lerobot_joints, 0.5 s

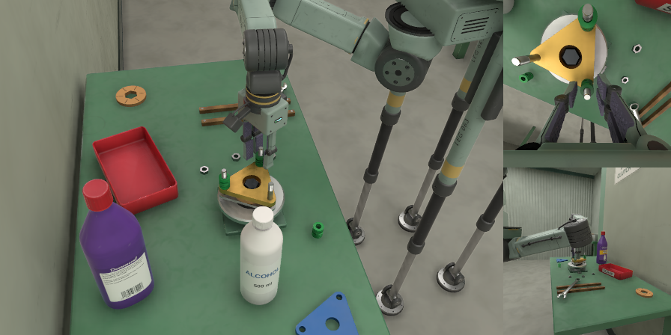R joints 45 103 -70 118 -69 100 55, 602 116 112, 0 0 -100, 39 -92 0, 33. Torso joints 511. Base. Camera 847 765 816, -22 -64 -73, -95 31 2
{"j1.pos": 44.7, "j2.pos": 102.9, "j3.pos": -70.4, "j4.pos": 118.5, "j5.pos": -68.9, "j6.pos": 100.4, "j7.pos": 55.2, "grip.pos": 28, "t1.pos": 511.2, "forward.pos": 0.0, "left.pos": 0.0, "turn_left.pos": 0.0}

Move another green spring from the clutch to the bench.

{"j1.pos": 44.7, "j2.pos": 102.9, "j3.pos": -70.4, "j4.pos": 118.5, "j5.pos": -68.9, "j6.pos": 100.4, "j7.pos": 55.2, "grip.pos": 13, "t1.pos": 511.2, "forward.pos": 0.0, "left.pos": 0.0, "turn_left.pos": 0.0}
